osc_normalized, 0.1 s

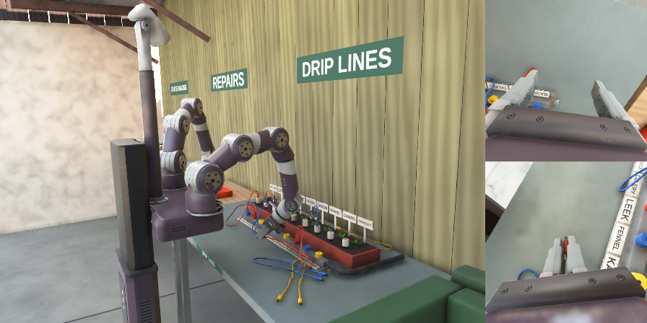R 372 -7 65, -32 60 -73, 87 49 2, 11. L 323 434 155, 0 0 -100, 0 100 0, 94. Base. Camera -346 -1278 636, 44 88 -17, 89 -46 -4

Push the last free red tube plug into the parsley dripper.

[0.013, -0.034, 0.115, -0.083, -0.074, 0.046, 1.00, -0.002, 0.002, 0.000, 0.000, 0.000, 0.000, -1.00, 0.000, 0.000, 0.000]
